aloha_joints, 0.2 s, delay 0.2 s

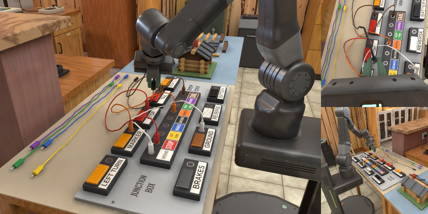R joints -35 25 108 -32 59 131, 449 78 179, 17 -44 -88, -97 -25 -6, 13. Torso joints 369. Base. Camera 181 868 532, 26 -85 -46, -95 -30 0
[-0.603, 0.431, 1.884, -0.562, 1.028, 2.283, 0.12, 0.369, 0.000, 0.000, 0.000]

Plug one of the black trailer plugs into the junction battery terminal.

[-0.647, 0.574, 2.095, -0.811, 0.951, 2.594, 0.00, 0.369, 0.000, 0.000, 0.000]
